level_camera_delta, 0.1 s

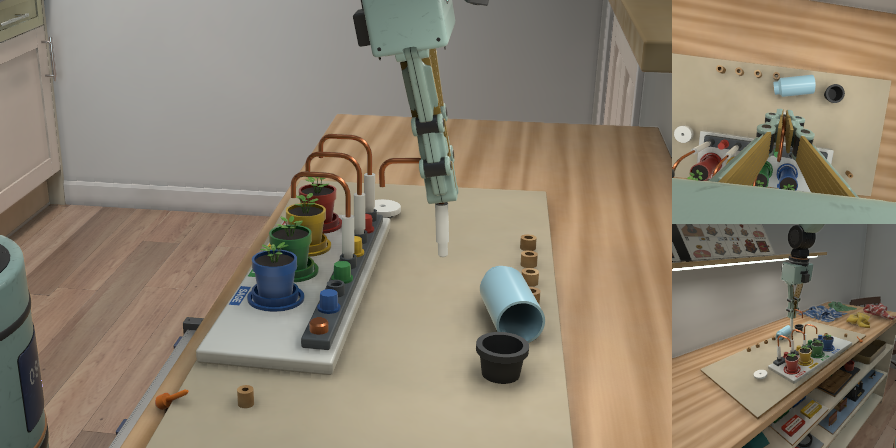R 117 378 1072, 19 98 -2, -18 1 -98, 5. Base. Camera 1412, 0 37 93, 100 1 0

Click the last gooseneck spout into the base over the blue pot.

R442498492500501504495 B500500500
